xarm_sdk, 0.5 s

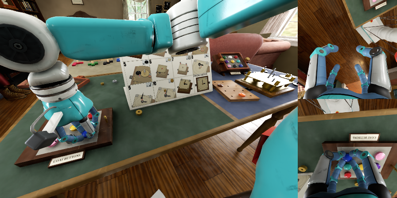R 376 -12 37, 1 0 -100, 92 39 1, 18, tips 0 -15 122, 15 0 123, 0 16 123, -16 0 122. L 375 333 335, 0 0 -100, 0 -100 0, 61, tips 0 37 123, 37 0 123, 0 -37 123, -37 0 123. Base. Head -37 37. Camera 146 -52 270, 64 -48 -60, -60 -80 0
right.set_servo_cartesian([375.6, -12.2, 37.1, 179.7, 0.2, 113.2])
right.set_gripper_position(118)
right.move_thumb(0.0, -15.2, 122.4)
right.move_index(15.3, 0.0, 122.9)
right.move_middle(0.0, 15.8, 122.7)
right.move_ring(-15.7, 0.0, 122.5)
left.set_servo_cartesian([375.3, 333.1, 335.2, 179.9, 0.2, 0.0])
left.set_gripper_position(413)
left.move_thumb(0.0, 37.3, 122.8)
left.move_index(37.4, 0.0, 123.1)
left.move_middle(0.0, -37.4, 123.1)
left.move_ring(-37.4, 0.0, 123.1)
base.move(0.0, 0.0, 0.0)
head.move(-36.9, 37.0)

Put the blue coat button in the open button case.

right.set_servo_cartesian([375.7, -11.2, 29.5, 179.6, 0.2, 113.2])
right.set_gripper_position(17)
right.move_thumb(0.0, 0.5, 113.3)
right.move_index(-8.5, 0.0, 108.1)
right.move_middle(0.0, -8.0, 108.7)
right.move_ring(7.1, 0.0, 108.4)
left.set_servo_cartesian([375.3, 333.0, 335.3, 179.9, 0.2, 0.0])
left.set_gripper_position(419)
left.move_thumb(0.0, 37.2, 122.6)
left.move_index(37.8, 0.0, 123.1)
left.move_middle(0.0, -38.0, 123.1)
left.move_ring(-37.8, 0.0, 123.1)
head.move(-36.8, 37.0)
